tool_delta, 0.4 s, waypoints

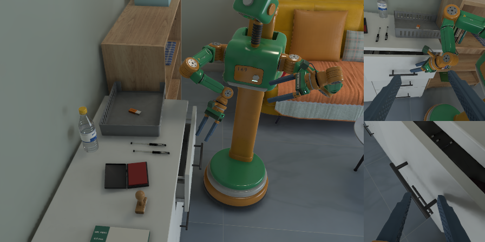R 96 985 1133, -47 76 -45, -70 -1 72, 44. L 349 690 1060, -80 50 33, 21 -27 94, 80. Camera 1136, 0 62 78, 100 0 0

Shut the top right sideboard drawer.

R527539520489501512500 L500500500500500500500
